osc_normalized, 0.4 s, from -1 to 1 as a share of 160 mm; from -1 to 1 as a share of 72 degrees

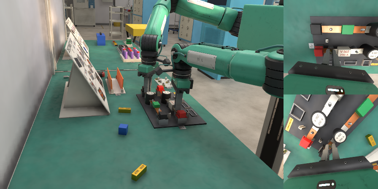R 602 -94 853, 0 0 -100, 66 75 0, 10. L 528 90 852, 1 0 -100, -17 -99 0, 9. Base. Camera 862 861 1229, -22 -90 -38, -97 22 4

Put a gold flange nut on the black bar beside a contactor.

[0.000, 0.003, -0.001, 0.002, 0.002, -0.340, 1.00, 0.000, -0.004, -0.001, 0.000, -0.002, -0.357, 1.00, 0.000, 0.000, 0.000]
